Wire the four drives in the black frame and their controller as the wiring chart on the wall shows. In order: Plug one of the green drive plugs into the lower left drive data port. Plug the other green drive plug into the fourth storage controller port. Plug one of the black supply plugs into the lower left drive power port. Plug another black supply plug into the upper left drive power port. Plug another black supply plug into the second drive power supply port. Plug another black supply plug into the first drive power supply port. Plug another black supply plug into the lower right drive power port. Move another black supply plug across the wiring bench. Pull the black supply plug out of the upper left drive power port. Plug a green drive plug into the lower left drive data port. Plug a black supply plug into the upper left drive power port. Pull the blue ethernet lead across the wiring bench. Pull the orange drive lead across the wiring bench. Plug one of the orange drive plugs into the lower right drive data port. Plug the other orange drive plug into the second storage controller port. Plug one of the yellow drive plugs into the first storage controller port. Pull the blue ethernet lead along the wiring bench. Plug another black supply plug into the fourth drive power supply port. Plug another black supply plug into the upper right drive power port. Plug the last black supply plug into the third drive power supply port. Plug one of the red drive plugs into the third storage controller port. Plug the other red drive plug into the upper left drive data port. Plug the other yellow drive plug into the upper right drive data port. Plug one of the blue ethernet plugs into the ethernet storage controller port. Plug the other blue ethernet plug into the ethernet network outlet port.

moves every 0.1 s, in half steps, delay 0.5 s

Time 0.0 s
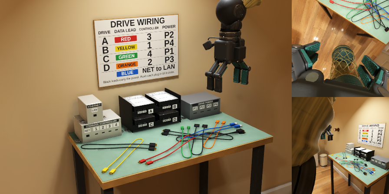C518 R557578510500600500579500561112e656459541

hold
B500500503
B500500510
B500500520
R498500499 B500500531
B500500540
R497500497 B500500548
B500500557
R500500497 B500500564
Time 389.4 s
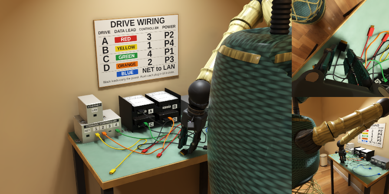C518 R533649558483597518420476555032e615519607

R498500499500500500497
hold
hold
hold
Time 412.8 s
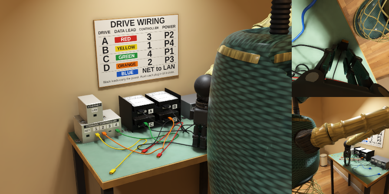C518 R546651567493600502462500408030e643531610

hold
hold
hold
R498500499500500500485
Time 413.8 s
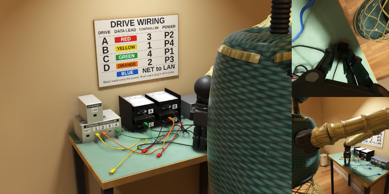C518 R546651567494600503462500408023e643532610

hold
hold
hold
hold
hold
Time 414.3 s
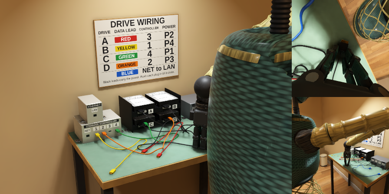C518 R546651567493600502462500408023e643532610

R500478500500502500500
R499450502
R501422503500506500500
R503406507501514498500e539450470
R508402517501528498500e551454466
R511408527498544499500e553460466
R516430537498560499500e550472471
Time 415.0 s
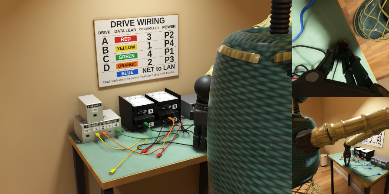C518 R546650567493600502461500408023e644531609

R521456545500572500500e542482475
R522474550500578500500e535490480
R522482550501578498500e526492486
R522488548501578498500e518494488
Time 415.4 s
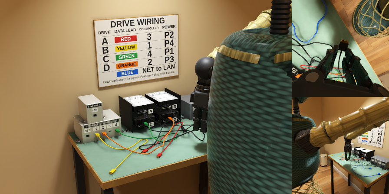C518 R547631569494600504451500413023e653521603

R520492546501578498500e519494489
R522494548500578500500e519496489
R523496549500578500500e518496490
R523494549500578500500e517496489
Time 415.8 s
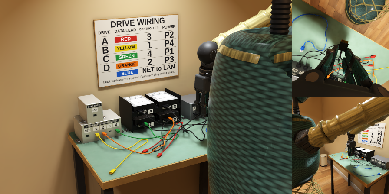C518 R552620578495600505415499448023e663516597

R523496546501578498500e513498492
R520498546501578498500e509498494
R522498548500578500500e509498494
R522498548500576500500e512498493
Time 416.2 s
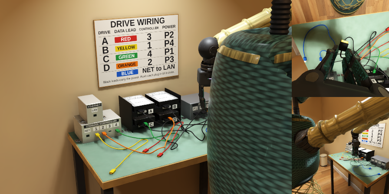C518 R557618588500600507400499505023e668516595

R523500549500578500500e509498494
R522504548500578500500e508500495
R522506548500578500500e505500496
R520508549501578498500e504500498
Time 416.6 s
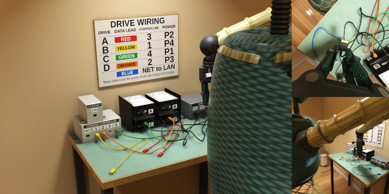C518 R562617599503600506420499560023e672515593

R520510549501576498500e503502499
R520516549500578500500e499502502
R518522550500578500500e498504503
R518532553500578500500e494506506
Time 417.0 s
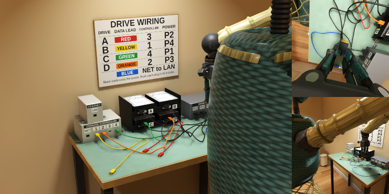C518 R567617609505600502467500594023e674515592

R517542554502576501500e492510509
R516556556502576501500e485516516
R513568554500570500500e479520522
R506568542500550500500e476522522
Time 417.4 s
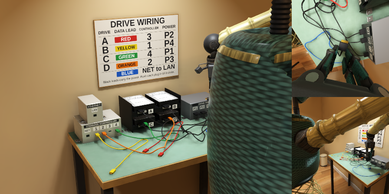C518 R572620620506600498525500597023e675516592

R501558527503532499500e481520518
R500542514503518499500e484514513
R499528509502508501500
hold
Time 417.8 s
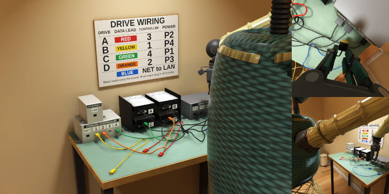C518 R576629632504600495574500567023e673518594

hold
R499500497
hold
hold
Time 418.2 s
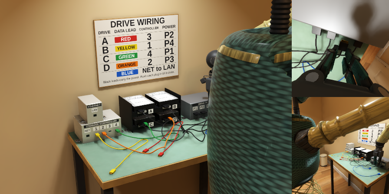C518 R577642639503600495590500543023e668522598

hold
hold
hold
hold
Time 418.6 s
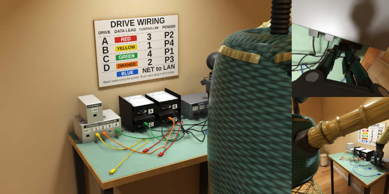C518 R577644640502600495591500542023e667523599

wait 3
R497496505
R493496510
R495500508
R495504504
R495504504
R497504505
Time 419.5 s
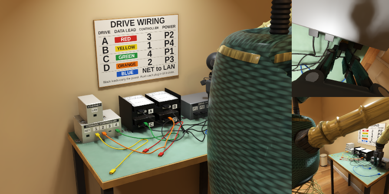C518 R577644640502600495591500542023e667523599

R498502506
R498498506
R495498508
R492498512
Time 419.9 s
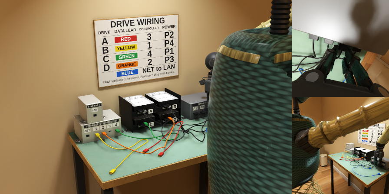C518 R575644642502600495591500543023e666523599

R491496513
R492496516
hold
hold
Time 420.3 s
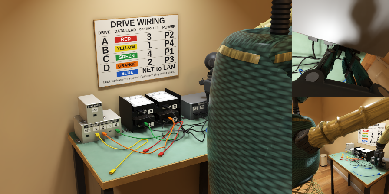C518 R575644642502600494590500543023e665523600

R495498508
R498498503
R498498499503500502510
R498498499502500501506
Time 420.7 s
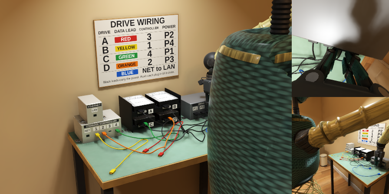C518 R575644644503600493591500543023e663523601

R498496499
hold
hold
R500490500e507500497
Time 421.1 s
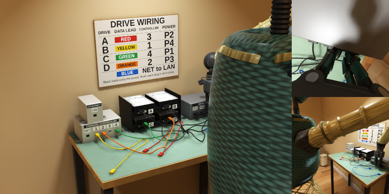C518 R575644644503600494591500542022e663523600

R500480500e510498495
R499484497
hold
R498500499
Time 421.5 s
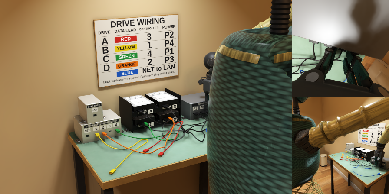C518 R574644644502600495591500542029e664523600

hold
R499494497
R499476480500496500500
R495454461500488500500
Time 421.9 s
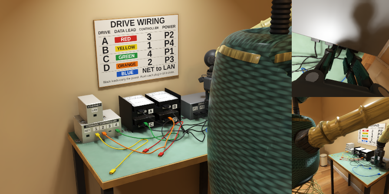C518 R575641643502600495591500542029e665522599

R477436440501474498500e513470480
R455430423501460498503e498466484
R433446413500448500500e472466496
R418466413500440500504e447470508
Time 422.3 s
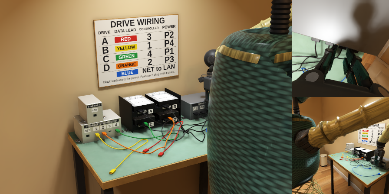C518 R575641643502600495590500543029e665522599

R410482415498434499500e428476515
R404488416498432499500e419480518
R404492416497432501500e413486520
R402494417499432502505e407488518
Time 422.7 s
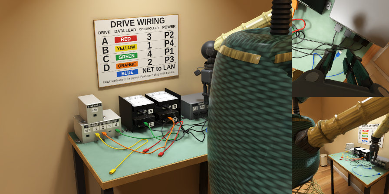C518 R568627629504600496578499562031e667516596

R400500418499432502500e404492516
R401502421499432502500e402498515
R400508418499432502500e394502512
R402514419499432502504e390508512
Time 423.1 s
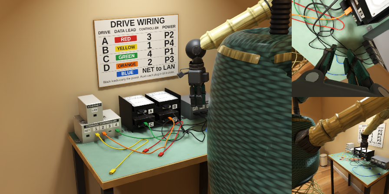C518 R548624611506600499540499592033e653510598

R403524422499432502500e388516511
R403534425499434502500e383526507
R410552429499438502500e384538506
R420568436499442502500e391546505
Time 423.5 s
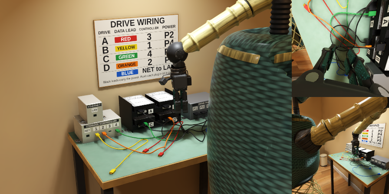C518 R527623594506600501489499599038e632508601

R442572453499458502500e415546506
R465566470499474502503e441542507
R481550485499486502500e465532506
R490536493499492502500
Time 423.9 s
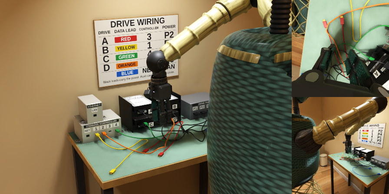C518 R507629577505600504443500582042e607510603

R495518497
R498506499
R500500500
hold
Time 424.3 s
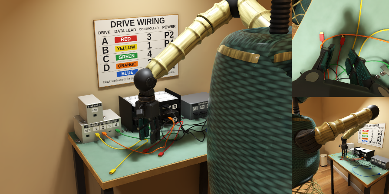C518 R496644568505600504423501563044e587520604

hold
hold
hold
hold
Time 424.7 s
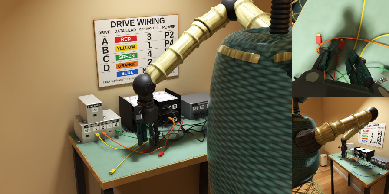C518 R495647568504600504421500561045e584523604

R501502498500498500475
R504506498503496499500
R507508497503494499500
R504508498
R501510498
R500512500
R498510499
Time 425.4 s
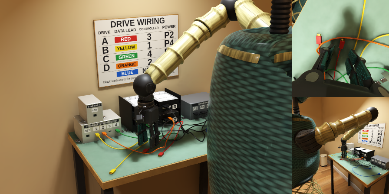C518 R495648567504600504421500561037e584523604

R498508499
R500504500
hold
R500500500501500498488
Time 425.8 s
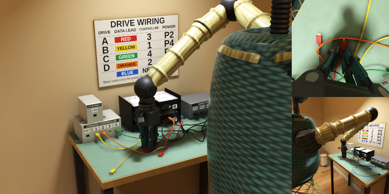C518 R496650567504600505419500559020e583523604

hold
R500500500500500500500
hold
hold
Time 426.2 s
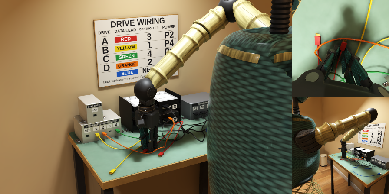C518 R496651567504600505419500559020e582524604

hold
hold
hold
R498476499e510492499
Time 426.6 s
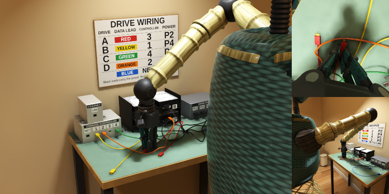C518 R496652567504600506419500559013e582524604

R496452499500506500500e518478495
R488432504500522500500e517464489
R478428507500540500500e508458484
R465446513500558500500e491470485
R460474514498568499500e475486486
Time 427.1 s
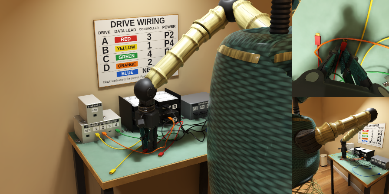C518 R496651567504600506419500559013e582524604

R456490516500574500500e469490485
R456494516500576500500e469490485
R457494515499574502500e468492484
R457496515501572503500e468490484
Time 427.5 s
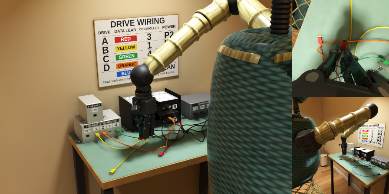C518 R492637569505600505434499575013e585517602

R459500516502574501500e466492483
R459502516500574500500e466494483
R456506517502574501500e464496481
R455508521502574501500
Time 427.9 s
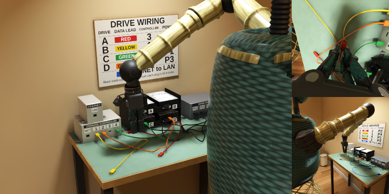C518 R483634572507600501484500599013e579514599

R453514524501574503500
R455520525501572503500e460506484
R461528527502562501500e462516489
R469532525502546501500
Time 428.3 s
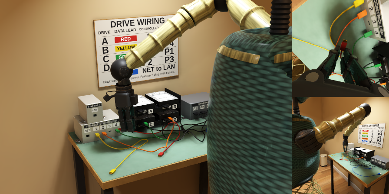C518 R474634576506600498539500592013e571513595

R478528519502528501500
R487520513502514501500
R496510507
R499504502
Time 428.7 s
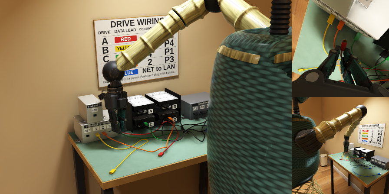C518 R464638581503600496581500558013e563513591

hold
hold
hold
hold
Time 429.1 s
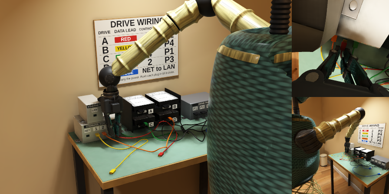C518 R460644585502600496591500543013e557517590

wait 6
R499498504
R498496511
R498500511
R498504506
R498506503500502500500
R495504504
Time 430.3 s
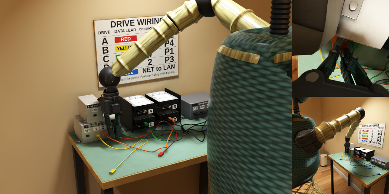C518 R460644585502600496590500543013e556517590

R497502508
R499502509
R498500511
R494500513
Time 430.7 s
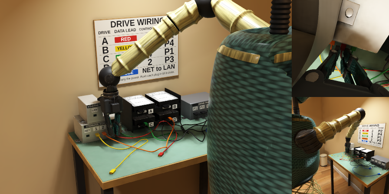C518 R459644587502600496590500543013e557518590

R492500516
R495500516502500501500
R496498514
hold
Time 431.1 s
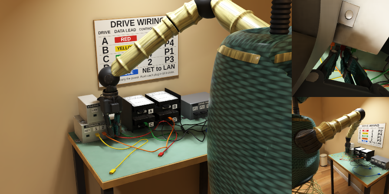C518 R459644587502600496591500542013e556518590

hold
R499498504
R501498503503500502510
R502498501502500501506
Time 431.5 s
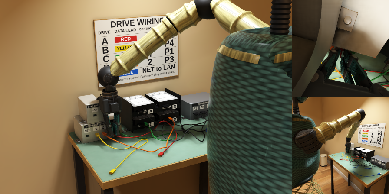C518 R458644589502600495590500543013e556519591

hold
hold
hold
R500490500
R500480500e507492500
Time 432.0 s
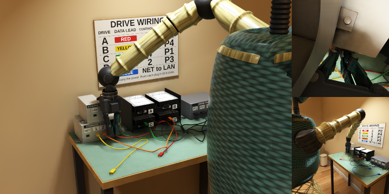C518 R458644589502600495590500543016e556519591

R500484500e506496502
Re502500501
hold
R498500499
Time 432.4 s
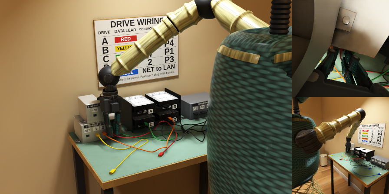C518 R459644589502600496590500543019e557519591

R502494497
R512476482500494500500
R527458465500482500500
R549450451500456500500e546460503
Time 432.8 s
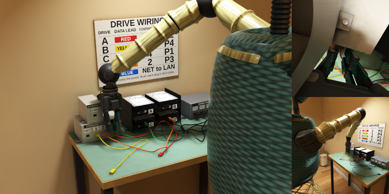C518 R459642589502600496590500543019e558518591

R565454444500434500506e561468513
R571470451500420500500e562480519
R571484458500414500509e560494522
R567492463499412497500e556502524
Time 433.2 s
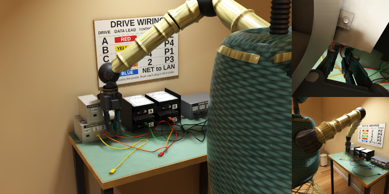C518 R459640587502600496590500544019e559516590

R568494466499412497504e552504522
R567498467498412499500e552508522
R564502468498414499505e550510523
R565508471501414498500e545514522
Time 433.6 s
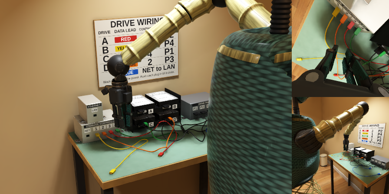C518 R472631577503600497563500578025e570508592

R563514469501414498504e543516521
R563528469498414499500e537522520
R559542472498418499500e529528521
R549556477500434500500e514532519
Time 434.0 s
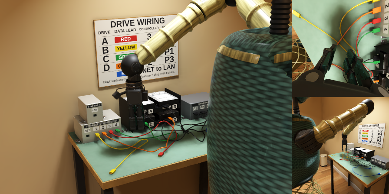C518 R486629569504600500501500600033e582508597

R535562482501452498500e499534516
R519550489501472498500
R508536495500486500500
R504518498
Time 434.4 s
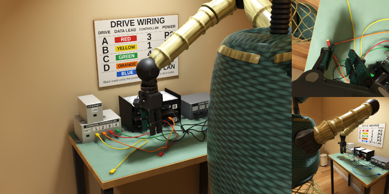C518 R500633562504600503440500580042e592512601

hold
R500500500500500500500
hold
hold
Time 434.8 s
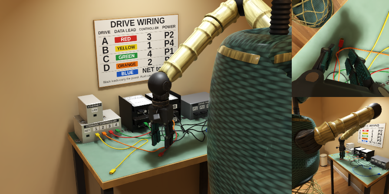C518 R508645559503600505414500552042e592518605

hold
hold
hold
hold
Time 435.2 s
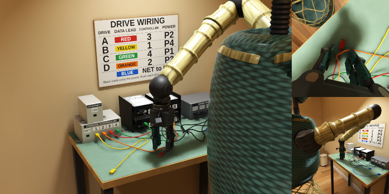C518 R509647558502600505413500549042e592520605

R491488485501500498500
R485480469504498498492
R479482455508498495500e444480476
R478492452512498493483e429486473
R484500463509498494500e440488475
R488502475504498498500e462494482
R494502487e484496492
